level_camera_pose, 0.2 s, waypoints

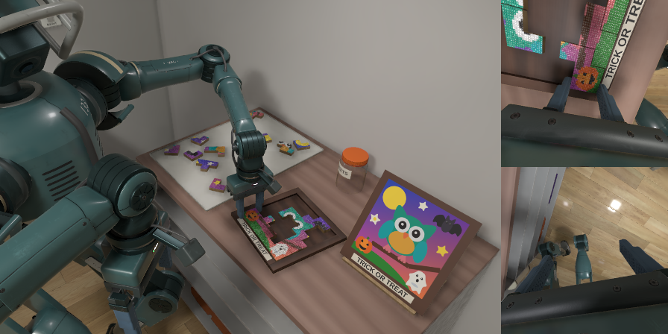R -145 506 349, 0 100 0, -20 0 -98, 110. L 3 732 760, 0 100 0, -87 0 -48, 44. Base. Camera 756, 0 61 79, 100 -1 0
R464626337500600500480500402110 L501683440500600500413500452044 B500500500

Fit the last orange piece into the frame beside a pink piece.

L501683440500600500412500452059
